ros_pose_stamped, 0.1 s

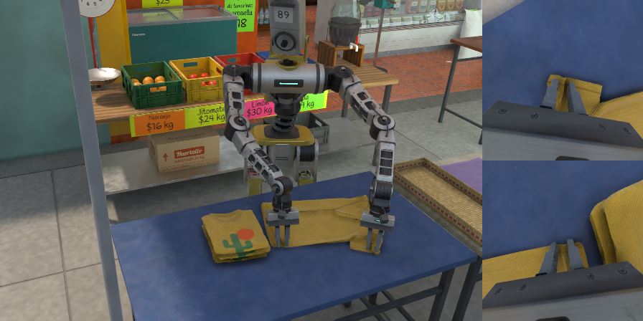R 600 -43 16, 30 4 -95, 13 -99 -1, 19. L 618 275 16, 29 -10 -95, -34 -94 0, 19. Base. Camera 1948 -224 1091, -88 2 -48, 1 100 2
right_pose: {position: {x: 0.6004, y: -0.0426, z: 0.0165}, orientation: {x: -0.987, y: -0.062, z: -0.151, w: 0.012}}
right_gripper: {position: 0.0195}
left_pose: {position: {x: 0.6183, y: 0.2751, z: 0.0164}, orientation: {x: 0.974, y: -0.170, z: 0.151, w: 0.025}}
left_gripper: {position: 0.0193}
base: {forward: 0.0000, left: 0.0000, turn_left: 0.000}

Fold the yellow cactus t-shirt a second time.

right_pose: {position: {x: 0.5986, y: -0.0395, z: 0.0125}, orientation: {x: -0.987, y: -0.062, z: -0.147, w: 0.012}}
right_gripper: {position: 0.0145}
left_pose: {position: {x: 0.6175, y: 0.2762, z: 0.0124}, orientation: {x: 0.974, y: -0.169, z: 0.147, w: 0.026}}
left_gripper: {position: 0.0144}
base: {forward: 0.0001, left: 0.0000, turn_left: 0.000}
